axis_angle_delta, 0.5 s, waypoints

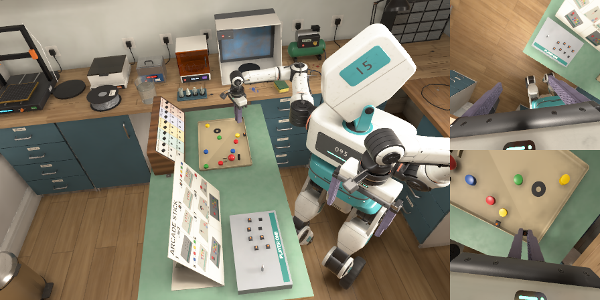R 37 -628 870, 0 -1 -100, -32 -95 1, 13. L 404 176 1224, 0 0 -100, 0 -100 0, 128. Base. Camera 924 288 1951, -45 -53 -72, -71 70 -7

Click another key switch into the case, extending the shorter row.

right position: 7.7 8.1 2.9; rotation: 0.03 0.00 1.00 11.8; gripper: 0.0
left position: 0.0 0.0 0.0
base: 0.0 0.0 0.0
